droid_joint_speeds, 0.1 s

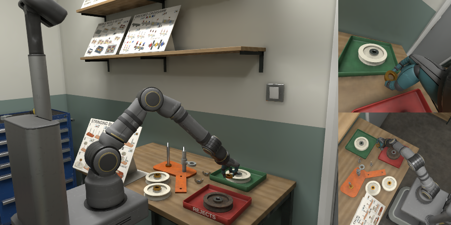R joints 14 38 -16 99 84 16 -56, 571 -196 79, 22 27 -94, 79 -62 1, 16, tips 13 18 104, 13 57 105, 6 38 53. Torso joints 559. Base. Camera -411 -765 574, 71 68 -18, 68 -73 -2

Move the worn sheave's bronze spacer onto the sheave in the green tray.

[-0.71, 0.85, -0.87, -1.08, -0.77, 0.34, 1.87, 0.99, 0.000, 0.000, 0.000, 0.000, 0.000, 0.000, 0.000, 0.000, 0.000, 0.000, 0.000, 0.000, 0.00]
